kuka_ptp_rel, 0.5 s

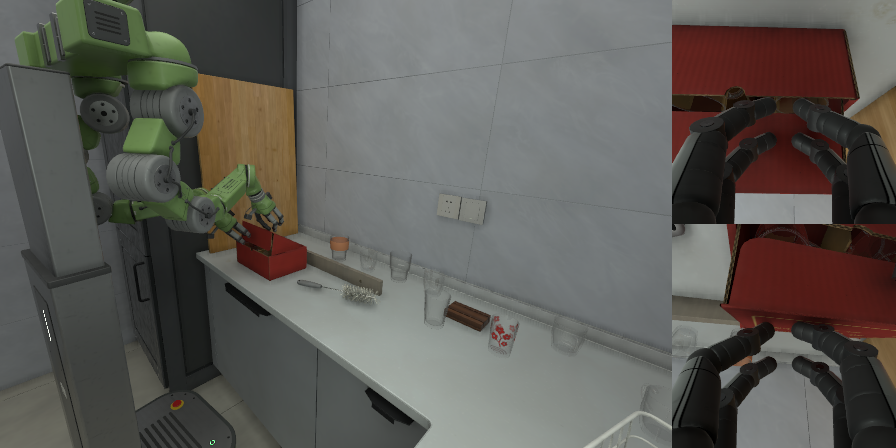R joints -25 -33 71 72 17 -94 -42, 525 -44 205, 54 4 -84, -8 100 0, 14, tips 19 -15 146, 18 15 147, -18 15 147, -18 -15 147. L joints -23 -44 47 95 6 -67 -53, 467 84 137, 67 -8 -73, 13 99 0, 14, tips 18 15 146, 18 -15 147, -18 -15 147, -18 16 147. Torso joints 774. Base. Camera -278 -951 554, 77 57 -27, 60 -80 4

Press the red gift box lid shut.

R: PTP_REL {A1 -1.97, A2 -3.55, A3 -2.79, A4 3.68, A5 -5.13, A6 6.41, A7 0.18}
R: GRIP(14.3)
L: PTP_REL {A1 -0.45, A2 -0.25, A3 -2.07, A4 -0.84, A5 -2.00, A6 3.62, A7 0.25}
L: SET_ring({ring_x 0.0, ring_y -1.8, ring_z -0.1})
